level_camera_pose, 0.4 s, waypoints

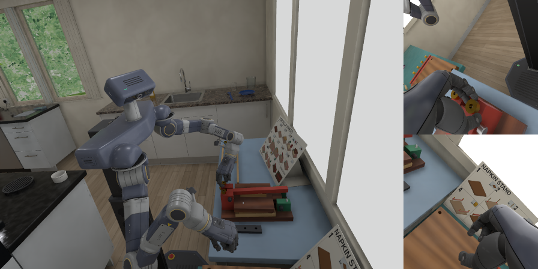R -7 644 495, 0 100 0, 100 0 4, 18, tips 15 24 125, 16 69 125, 7 44 74, -10 40 66, -22 39 59. L 19 745 949, 0 100 0, 62 0 79, 23, tips 16 -30 124, 25 -67 126, 6 -69 125, -10 -40 60, -22 -40 54. Base. Camera 887, -6 43 90, 99 13 0
R498661374500600500600500504018t500500500i500500500m500500500r500500500l500500500 L505686487500600500562500579023t500500500i500500500m500500500r500500500l500500500 B500500500

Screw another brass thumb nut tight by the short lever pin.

R498661373500600500600500504018t500499500 L504686487500600501479499598022i500500499m500504499
